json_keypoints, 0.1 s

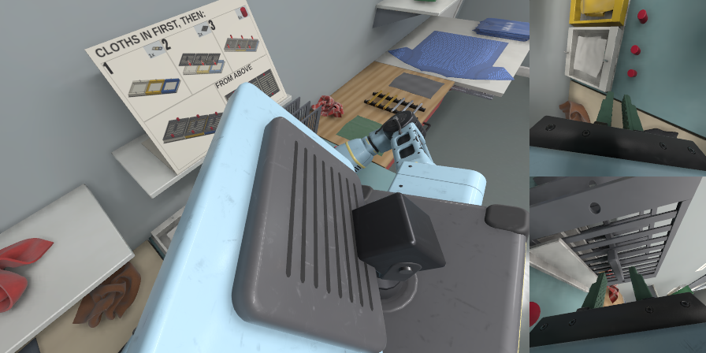R 507 -583 100, 73 -68 5, -6 1 100, 40. L 464 136 134, 51 -22 -83, -83 11 -54, 16. Base. Camera 130 160 821, 44 -48 -76, -80 -59 -9
{"right": {"points": [419.7, -501.2, 94.0, 509.1, -583.2, 69.8, 505.6, -582.9, 129.4]}, "left": {"points": [402.9, 162.4, 233.7, 449.4, 137.5, 124.4, 479.5, 133.6, 144.1]}, "base": [0.0, 0.0, 0.000]}

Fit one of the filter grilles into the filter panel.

{"right": {"points": [427.2, -507.7, 94.1, 516.6, -589.5, 69.7, 513.2, -589.3, 129.3]}, "left": {"points": [402.9, 162.5, 233.6, 449.4, 137.5, 124.3, 479.5, 133.6, 144.0]}, "base": [-0.1, 0.0, 0.000]}
